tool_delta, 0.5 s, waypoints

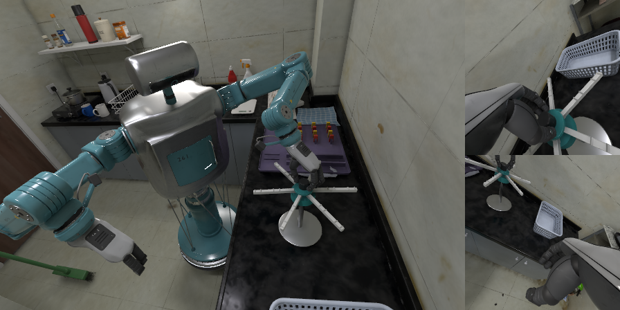R -307 453 236, -21 97 15, 86 26 -43, 52, tips 15 14 124, 21 80 125, 4 80 125. L 150 511 461, -1 100 0, -74 -1 67, 30, tips 15 -24 125, 24 -69 126, 6 -69 126. Base. Camera 766, -9 62 78, 99 14 0

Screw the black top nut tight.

R500500500500500500501t500500500i500500500m500500500 L499499501501500370507t500500500i500498500m500499500 B500500500
